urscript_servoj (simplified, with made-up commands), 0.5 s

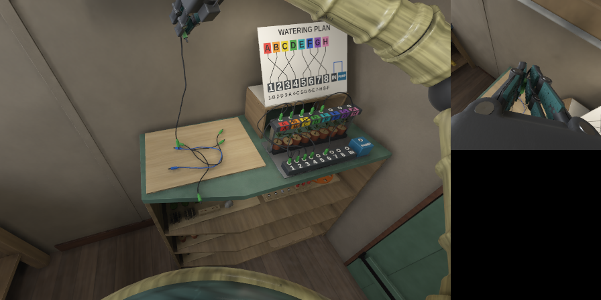R joints 104 19 112 105 78 69 41, 674 234 1398, 48 65 -60, 79 -61 -2, 10. Torso joints 668. Base. Camera 130 15 1520, 70 14 -70, 20 -98 0
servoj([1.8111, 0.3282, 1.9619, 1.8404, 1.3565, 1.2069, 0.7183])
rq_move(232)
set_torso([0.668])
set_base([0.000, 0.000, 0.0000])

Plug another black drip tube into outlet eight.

servoj([1.8130, 0.3393, 1.9758, 1.8326, 1.3688, 1.1862, 0.6748])
rq_move(254)
set_base([0.000, 0.000, -0.0003])
